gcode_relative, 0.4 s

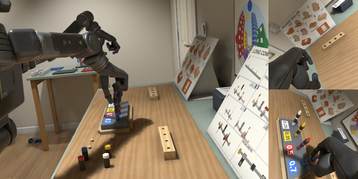R 492 -89 121, 0 -1 -100, 70 72 -1, 12, tips 14 28 124, 15 66 126, 6 44 72, -10 41 64, -21 39 58. L 444 418 215, 0 0 -100, -100 0 0, 15, tips 17 -26 107, 17 -68 108, 6 -43 74, -9 -40 66, -21 -39 59. Base. Camera 581 -996 371, -2 97 -24, 100 0 -10

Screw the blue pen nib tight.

T1 G91 G1 X-0.1 Y0.0 Z0.5 A-0.1 B0.1 C38.6 S12.4
T1 M100 (middle) 0.1 -0.4 1.9
T1 M100 (ring) 0.0 -1.0 0.6
T1 M100 (little) -0.6 0.1 1.2
T2 G91 G1 X0.0 Y0.0 Z0.0 A0.0 B0.0 C0.0 S14.6
